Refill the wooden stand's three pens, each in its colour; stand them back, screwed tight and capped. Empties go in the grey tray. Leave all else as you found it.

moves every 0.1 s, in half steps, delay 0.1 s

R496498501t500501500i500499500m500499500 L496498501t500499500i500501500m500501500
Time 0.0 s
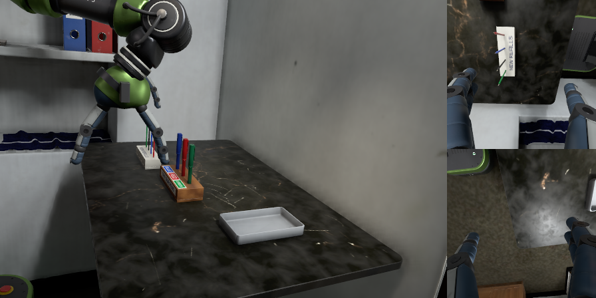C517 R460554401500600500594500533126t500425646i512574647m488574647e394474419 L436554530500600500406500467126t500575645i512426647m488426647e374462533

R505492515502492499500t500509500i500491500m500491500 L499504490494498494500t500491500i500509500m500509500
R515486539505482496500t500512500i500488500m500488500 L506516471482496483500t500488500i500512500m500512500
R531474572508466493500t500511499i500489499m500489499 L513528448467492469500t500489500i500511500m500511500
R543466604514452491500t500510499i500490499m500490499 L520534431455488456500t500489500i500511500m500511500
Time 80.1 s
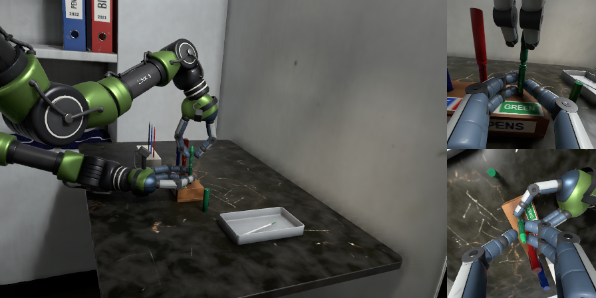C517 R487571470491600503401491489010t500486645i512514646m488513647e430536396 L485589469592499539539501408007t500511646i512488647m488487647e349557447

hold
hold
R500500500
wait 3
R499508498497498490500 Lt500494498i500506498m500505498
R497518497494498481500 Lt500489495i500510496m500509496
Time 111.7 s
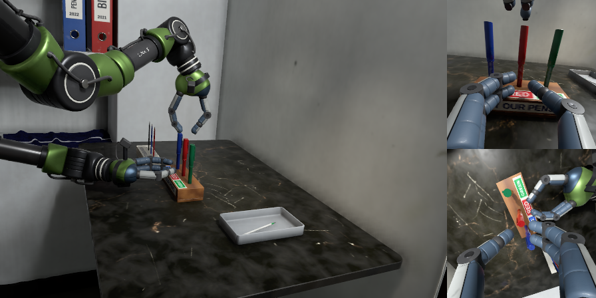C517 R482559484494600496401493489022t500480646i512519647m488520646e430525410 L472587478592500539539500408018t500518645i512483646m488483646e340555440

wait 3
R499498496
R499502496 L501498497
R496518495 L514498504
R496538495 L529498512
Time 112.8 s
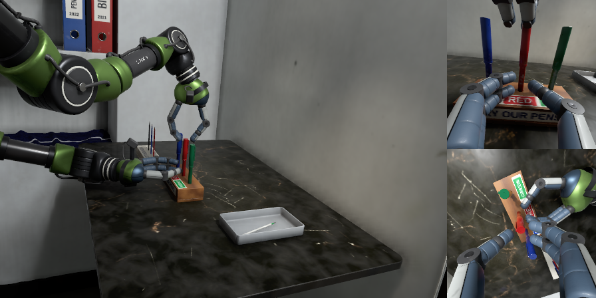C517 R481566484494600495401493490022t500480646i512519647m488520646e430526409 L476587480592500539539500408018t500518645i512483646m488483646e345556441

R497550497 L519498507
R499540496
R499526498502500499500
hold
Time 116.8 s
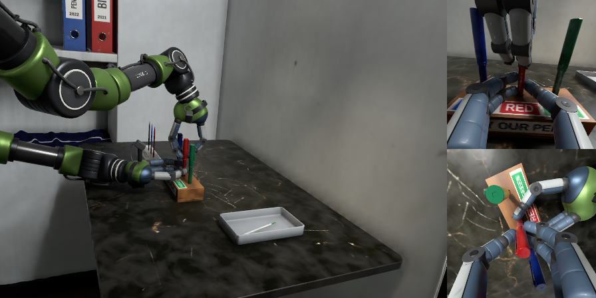C517 R482577484493600496401492490006t500486645i512511647m488507646e429527408 L480588481592500539539501408006t500511646i512488647m488488647e349557443

Rt500504499
Ri500496498
Ri500495498m500499500
hold
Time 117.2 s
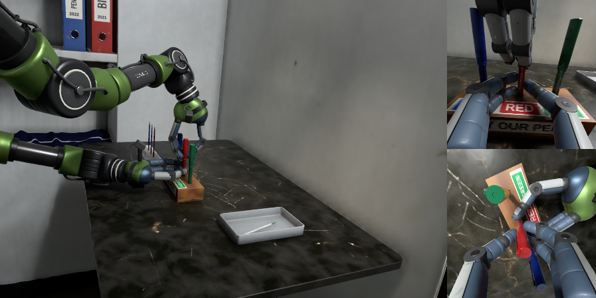C517 R482577484493600496401492490003t500488645i512511647m488505645e429527408 L480588481592500539539501408006t500511646i512488647m488488647e349557443

hold
Rt500509496i500491496m500495498 Lt500492496i500508496m500507497
Rt500517491i500484493m500489494 Lt500483491i500515493m500514494
Rt500523487i500479490m500484492 Lt500476486i500521490m500521491
Ri500478489 Lt500476486i500521490m500521491
R499488498t500520489i500477489m500491495
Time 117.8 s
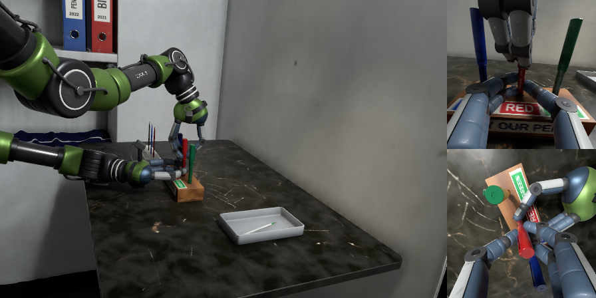C517 R481577484493600495401492490000t500491643i512511647m488498642e429527408 L480588481592500539539501408003t500509645i512489646m488489646e349557443

R499480498
R500474500
R499476498t500519490
R499482498
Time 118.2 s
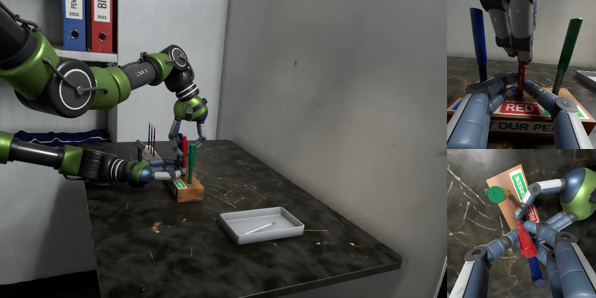C517 R481575484493600496401492490000t500491643i512511647m488497642e429527408 L480588481592500539539501408003t500509644i512489646m488489646e349557443

R499488498
hold
Ri500476488
hold
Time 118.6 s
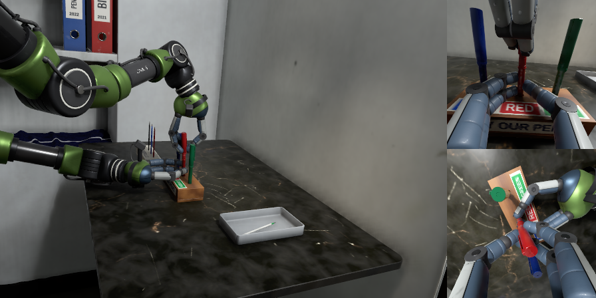C517 R481573484493600496401492490000t500491643i512511647m488497642e430527408 L480588481592500539539501408003t500509644i512489646m488489646e349557443

hold
R499476498t500514494i500481492m500496498
R501452497t500508497i500485494m500499500
R502430499t500505499i500488495m500502501
R508424493t500503499i500489495m500503501
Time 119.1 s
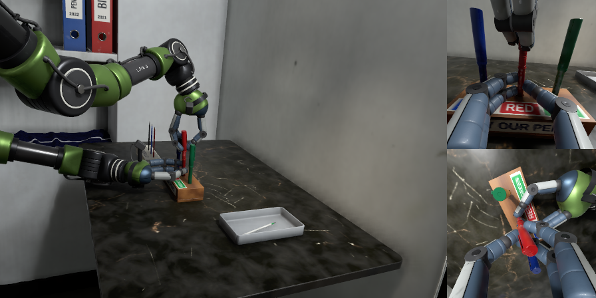C517 R481569484493600496401492489000t500491644i512512647m488498643e430526408 L480588481592500539539501408003t500509644i512489646m488489646e349557443

R533442473500502500500t500501500i500492497m500505502
R561468449502504499500t500499501i500495498m500506503
R588490428504506499500m500505502
R601504416505508496500t500501500
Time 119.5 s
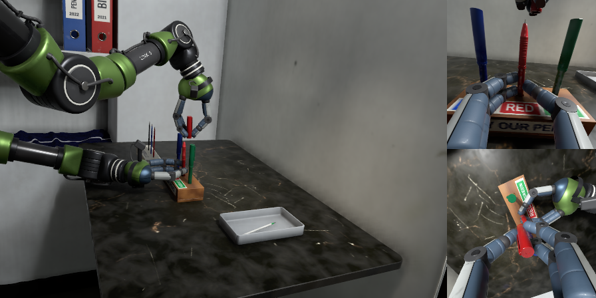C517 R485561481493600496401493490001t500488645i512511647m488502645e432526408 L480588482592500539539501408003t500509644i512489646m488489646e349557443

R601520407505508496500 Lt500477487m500521490
R589538403505508496500
R560566405503502501500
R530590411501498502500
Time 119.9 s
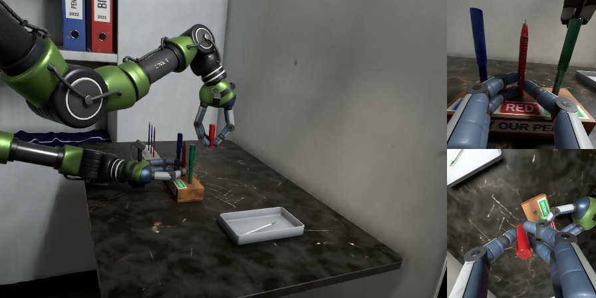C517 R502564466495600499400495495003t500487646i512511647m488505645e438532397 L480588481592500539539501408003t500509644i512489646m488489646e349557443

R499610423497492505500
R478618436497492505500
R472616450497492505500
R475608466
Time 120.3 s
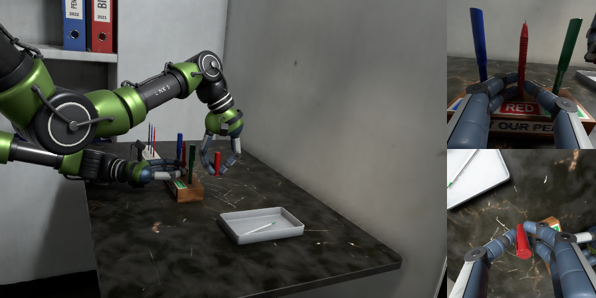C517 R503578455492600499401492492003t500487646i512511647m488505646e435538389 L480588481592500539539501408003t500509644i512489646m488489646e349557443

R483592480
R490572488
R496554495
R497538499
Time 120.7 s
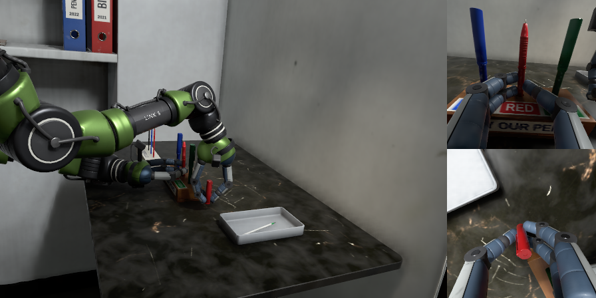C517 R499594451491600498401491490003t500487646i512511647m488505646e431543384 L480588481592500539539501408003t500509644i512489646m488489646e349557443

R499522498
hold
R497508499
hold
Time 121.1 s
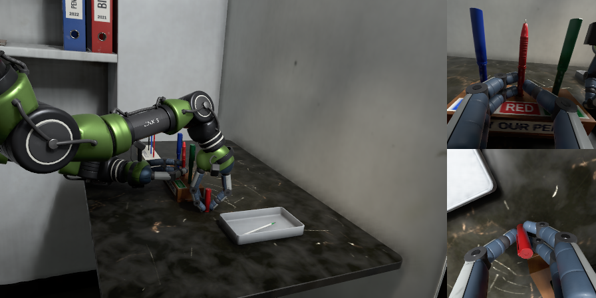C517 R500598451491600498401491490003t500488645i512511647m488505646e431543384 L480588481592500539539501408003t500509644i512489646m488489646e349557443

hold
hold
R497506499
R497504499i500496499
Ri500499500
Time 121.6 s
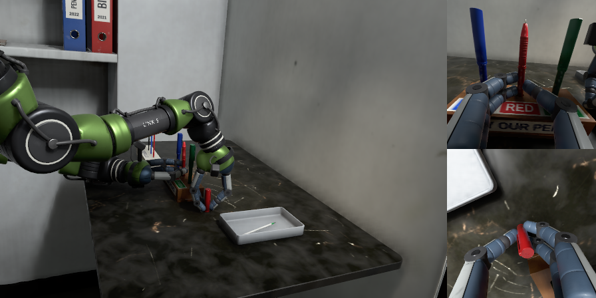C517 R500598451492600498401492490002t500489645i512512647m488505646e431543384 L480588481592500539539501408003t500509644i512489646m488489646e349557443

Rt500499500i500501500m500501500 Lt500478488m500522489
Rt500497500i500502500m500503500
Rt500496500i500503499m500504500
Rt500494500i500504499m500505500
